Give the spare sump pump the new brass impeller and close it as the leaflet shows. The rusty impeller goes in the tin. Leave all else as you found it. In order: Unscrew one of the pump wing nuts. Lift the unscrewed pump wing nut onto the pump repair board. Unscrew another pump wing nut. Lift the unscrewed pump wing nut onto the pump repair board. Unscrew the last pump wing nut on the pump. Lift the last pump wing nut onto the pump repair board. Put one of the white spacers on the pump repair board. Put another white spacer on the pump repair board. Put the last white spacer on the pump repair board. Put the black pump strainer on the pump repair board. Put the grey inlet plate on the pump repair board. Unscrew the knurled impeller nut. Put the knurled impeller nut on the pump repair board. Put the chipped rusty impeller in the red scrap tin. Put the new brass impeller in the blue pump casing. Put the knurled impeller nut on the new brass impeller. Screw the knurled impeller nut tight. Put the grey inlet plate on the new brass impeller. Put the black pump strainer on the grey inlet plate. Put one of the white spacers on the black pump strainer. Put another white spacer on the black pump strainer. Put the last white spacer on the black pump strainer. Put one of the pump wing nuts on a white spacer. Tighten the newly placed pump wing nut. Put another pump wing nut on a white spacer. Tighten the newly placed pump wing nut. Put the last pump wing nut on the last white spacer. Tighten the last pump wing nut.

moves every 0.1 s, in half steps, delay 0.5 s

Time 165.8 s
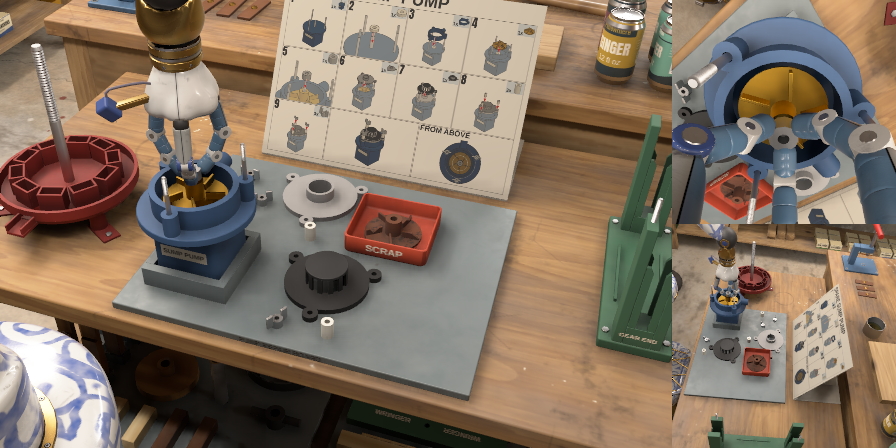C538 R455639453500600500503500600015t500484645i514507645m487508645e430531390

R498498499500606500500
R498500499500608500500
R498500499500608500500
R498500499500608500500
R498500499502608501500
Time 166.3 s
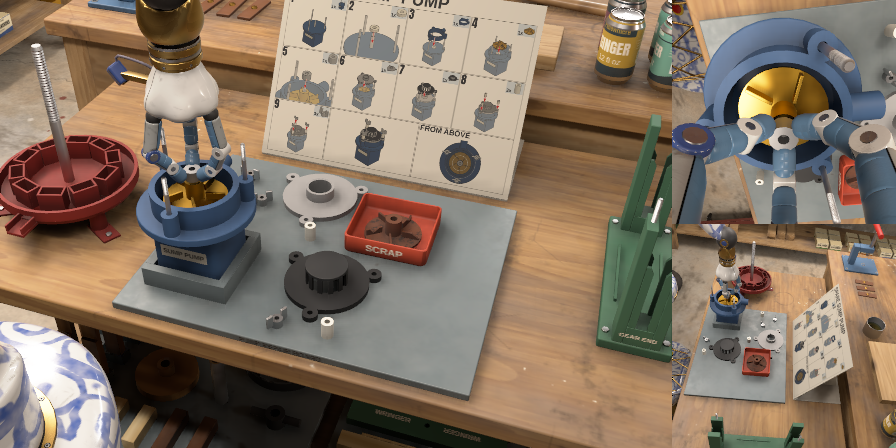C538 R456640453500600500587500549015t500484645i513508645m487508645e427531391

R498500499502608501500
R498500499499606502500
R498500499499606502500
R498500499500600500500
R498500499500562500500
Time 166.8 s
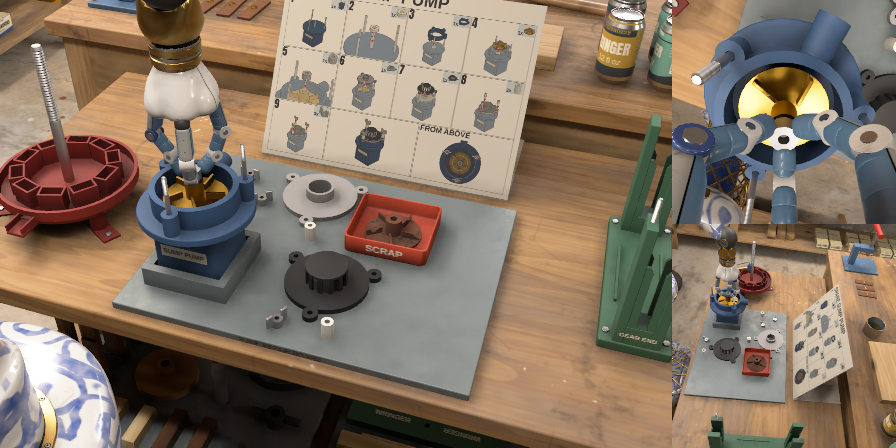C538 R456640453500600500587500450015t500484645i513508645m487508645e423532393

R498500499500522500500i482494491
hold
hold
R498500499500496500500t500509495i486496493m512490492
Rt500503499i495498498m504497498
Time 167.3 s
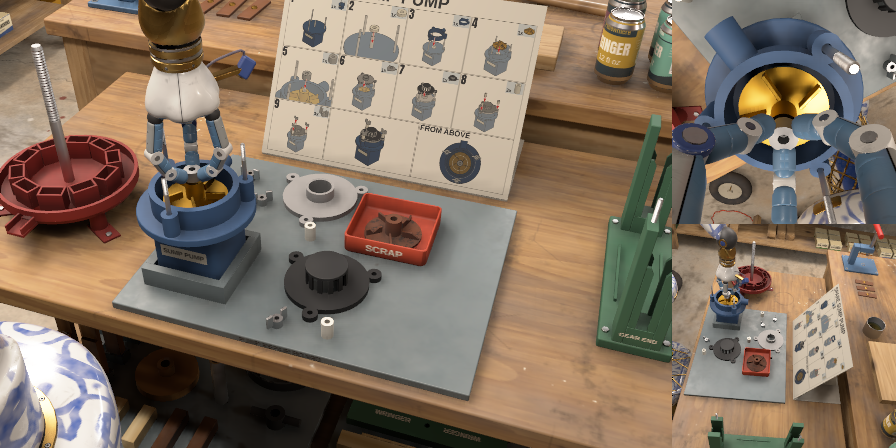C538 R456640453500600500504500400015t500484645i514507645m487508645e419532395

R498500499500496500500t500499500i501500500m500501500
R497500501500492500500t500499500i501501500m499501500
R498500499500480500500t500499500i501501500m498501500
R500500500500464500500t500498500i501501500m498501500
R500500500500434500500t500497500i502501500m497501500
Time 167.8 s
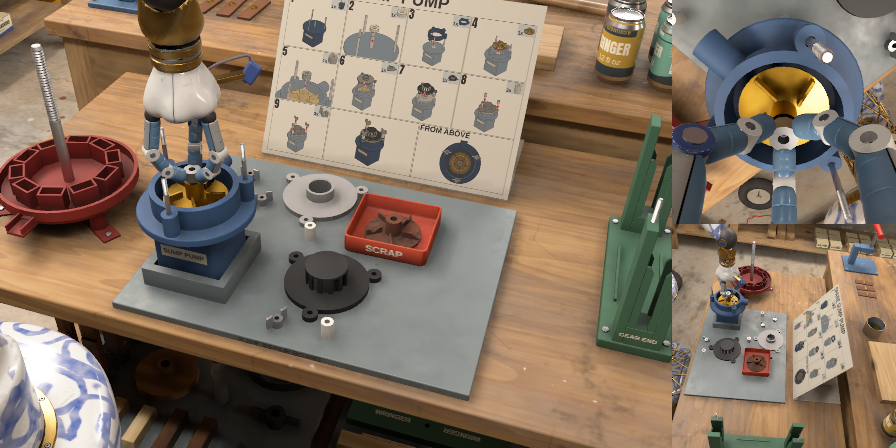C538 R456640453500600500495500400015t500484645i514508645m487508645e419532395

R500500500500406500500t500498499i502501499m498501500
R500498500501392498500t500498500i502501500m498501500
R500498500501392498500i502501501m498501501
R500500500498392499500t500498501i502502501m498501501
R500500500498392499500m498501501
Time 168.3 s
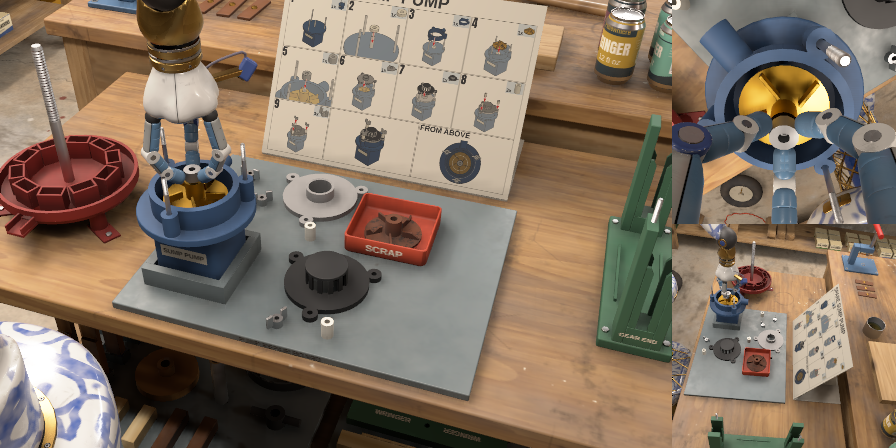C538 R455640453500600500510500401021t500481646i516509646m485509645e419532394

R500500500500390500500t500498501i502501501m498501501
R501500498500392500500
R500500500501392498500
R500500500501392498500
R500498500498392499500
